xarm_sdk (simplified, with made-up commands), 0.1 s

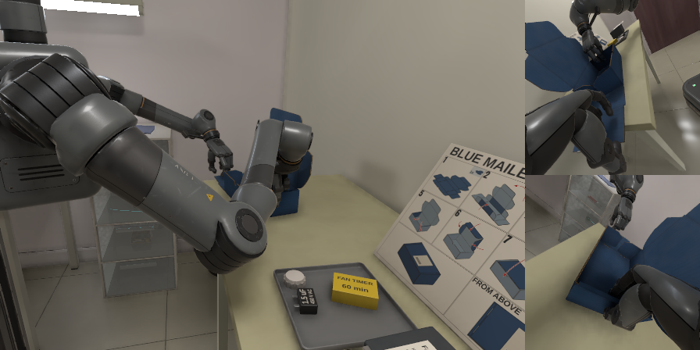R 564 -31 48, -3 -7 -100, 34 94 -7, 6, tips 17 34 123, 24 54 124, 6 58 123, -14 42 56. L 562 327 14, 2 -9 -100, -21 97 -10, 29, tips 17 -15 108, 27 -78 109, 6 -44 75, -13 -41 66. Base. Camera 74 -711 407, 52 79 -32, 84 -53 4
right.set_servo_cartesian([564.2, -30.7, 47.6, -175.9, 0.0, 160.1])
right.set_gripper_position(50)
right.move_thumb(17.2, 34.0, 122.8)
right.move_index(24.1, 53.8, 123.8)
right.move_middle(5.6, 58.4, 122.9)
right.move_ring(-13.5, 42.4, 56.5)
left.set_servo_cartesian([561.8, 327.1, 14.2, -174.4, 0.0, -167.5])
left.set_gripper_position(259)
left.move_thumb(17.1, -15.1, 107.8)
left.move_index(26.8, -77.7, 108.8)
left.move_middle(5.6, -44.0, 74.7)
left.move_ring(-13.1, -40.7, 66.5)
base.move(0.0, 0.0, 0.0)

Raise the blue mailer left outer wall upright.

right.set_servo_cartesian([564.9, -31.5, 45.4, -175.9, 0.0, 161.4])
right.set_gripper_position(0)
right.move_thumb(18.4, 49.0, 117.8)
right.move_index(23.1, 44.7, 121.1)
right.move_middle(5.6, 54.8, 121.5)
right.move_ring(-13.3, 41.7, 56.9)
left.set_servo_cartesian([562.6, 327.1, 13.5, -174.5, -0.1, -167.6])
left.set_gripper_position(261)
left.move_thumb(17.1, -14.9, 107.7)
left.move_index(26.6, -77.8, 108.7)
left.move_middle(5.6, -43.8, 74.2)
left.move_ring(-13.3, -40.6, 66.6)
base.move(-0.1, 0.0, 0.0)
